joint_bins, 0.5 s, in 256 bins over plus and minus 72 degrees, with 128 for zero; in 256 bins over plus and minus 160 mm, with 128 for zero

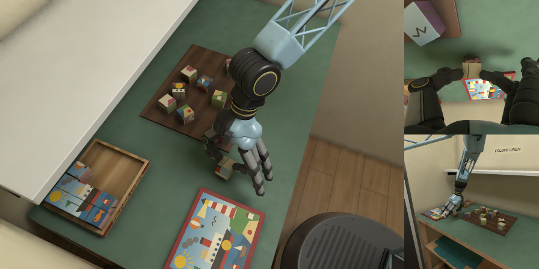R joints 39 70 56 116 -70 37 -122, 614 133 53, -4 29 -96, -100 -2 4, 32, tips 0 -29 158, 30 110 168, 0 26 160, -30 111 168. Torso joints 615. Camera 482 459 738, 29 -45 -84, -83 -56 1

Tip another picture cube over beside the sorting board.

140 136 128 131 140 116 108 28 128 129 128 128 127 130 128 128 128 128 127 129 127
